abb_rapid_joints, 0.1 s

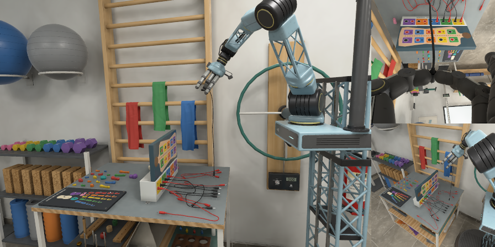R joints -55 44 -115 127 -107 -74 13, 561 -187 1385, 54 1 -84, 12 99 10, 4, tips 0 -15 158, 30 95 177, 0 12 161, -30 94 176. Torso joints 665. Camera 542 1211 1394, 10 -98 -15, -99 -10 -4
MoveAbsJ [-54.9,43.9,-114.8,126.9,-106.5,-74.3,13.2], vmax, fine, tool0;
g_MoveTo 3.9;
Set_thumb [0.0,-15.2,158.1];
Set_index [30.3,94.8,176.7];
Set_middle [0.0,12.0,161.3];
Set_ring [-30.3,94.2,176.2];
Set_torso [665.3];

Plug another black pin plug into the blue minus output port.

g_MoveTo 0.0;
Set_thumb [0.0,-5.7,151.7];
Set_index [30.3,94.1,176.8];
Set_middle [0.0,-1.0,154.1];
Set_ring [-30.3,94.3,176.1];
